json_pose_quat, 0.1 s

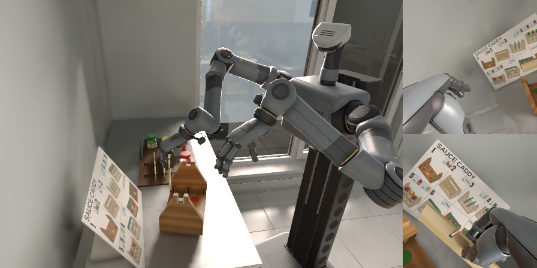R 669 -120 230, 4 -8 -100, 97 -25 6, 1, tips 17 39 124, 24 57 125, 6 56 125, -13 42 57. L 568 188 398, 0 0 -100, -100 0 0, 96, tips 17 13 122, 29 -106 123, 6 -107 125, -18 -107 121. Camera 947 724 811, -39 -80 -45, -90 43 2
{"right": {"position": [0.669, -0.120, 0.230], "rotation": [0.041, 0.792, 0.610, -0.008], "gripper": 0.001, "thumb": [0.017, 0.039, 0.124], "index": [0.024, 0.057, 0.125], "middle": [0.006, 0.056, 0.125], "ring": [-0.013, 0.042, 0.057]}, "left": {"position": [0.568, 0.188, 0.398], "rotation": [0.000, 0.707, -0.707, 0.000], "gripper": 0.096, "thumb": [0.017, 0.013, 0.122], "index": [0.029, -0.106, 0.123], "middle": [0.006, -0.107, 0.125], "ring": [-0.018, -0.107, 0.121]}}

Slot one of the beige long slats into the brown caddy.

{"right": {"position": [0.669, -0.120, 0.202], "rotation": [0.053, 0.789, 0.612, -0.001], "gripper": 0.000, "thumb": [0.019, 0.056, 0.118], "index": [0.023, 0.049, 0.122], "middle": [0.006, 0.047, 0.121], "ring": [-0.013, 0.041, 0.058]}}
